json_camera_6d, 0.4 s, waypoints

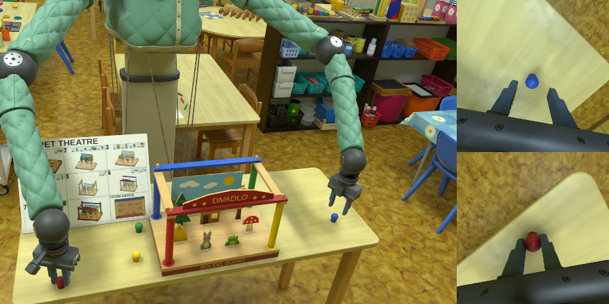R -479 365 1175, -11 84 53, -99 -16 4, 26. L 410 207 1539, -11 84 53, 68 45 -58, 50. Camera 1006, 11 -84 -53
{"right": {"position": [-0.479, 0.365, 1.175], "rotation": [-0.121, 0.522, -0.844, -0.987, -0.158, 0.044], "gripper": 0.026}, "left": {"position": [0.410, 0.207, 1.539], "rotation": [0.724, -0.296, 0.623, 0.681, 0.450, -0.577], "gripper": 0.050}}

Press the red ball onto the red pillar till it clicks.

{"right": {"position": [-0.479, 0.362, 1.172], "rotation": [-0.119, 0.514, -0.850, -0.986, -0.160, 0.042], "gripper": 0.000}, "left": {"position": [0.409, 0.207, 1.537], "rotation": [0.724, -0.296, 0.623, 0.681, 0.450, -0.577], "gripper": 0.051}}
